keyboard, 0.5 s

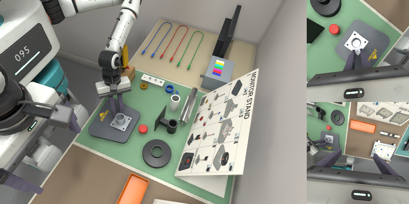R -191 413 143, 0 100 0, -33 0 -94, 128. L -126 734 449, 5 96 -26, -93 -5 -37, 20. Base. Camera 770, 3 82 57, 100 -4 0

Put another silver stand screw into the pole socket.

L> d11 r48 w32 i3 q2
